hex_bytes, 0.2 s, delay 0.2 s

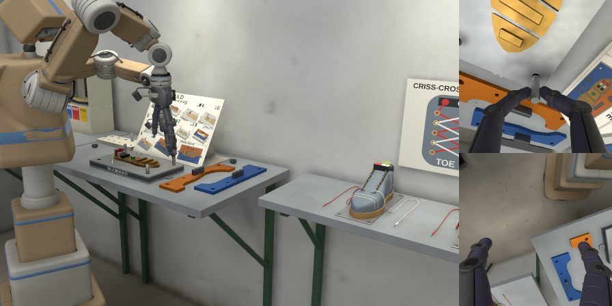R -196 338 1361, 0 100 0, -47 0 88, 126, tips 0 -74 146, 0 74 147. L -218 513 1787, 20 98 -5, 14 2 99, 9, tips 0 13 145, 0 -13 147. Base. Camera 593, 0 28 96, 100 0 0

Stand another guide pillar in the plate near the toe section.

8008008008008008000008008008008008008007FF80381B800800800FFF800800800800800800800800800
